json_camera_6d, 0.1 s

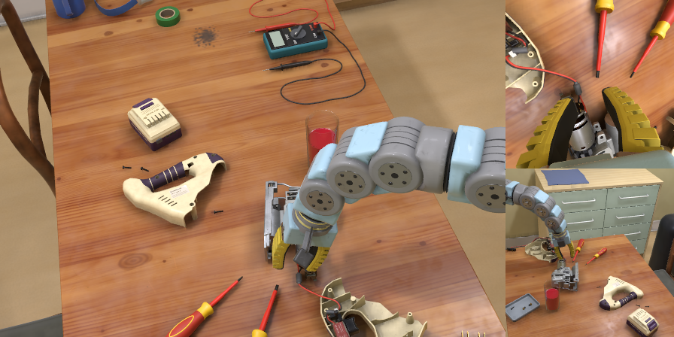R 72 164 1200, -19 65 74, -98 -10 -16, 38. Camera 1084, -7 -65 -76
{"arm": {"position": [0.072, 0.164, 1.200], "rotation": [0.023, 0.756, -0.654, -0.982, -0.105, -0.156], "gripper": 0.038}}

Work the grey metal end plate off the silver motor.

{"arm": {"position": [0.073, 0.166, 1.202], "rotation": [0.024, 0.757, -0.653, -0.982, -0.104, -0.156], "gripper": 0.037}}
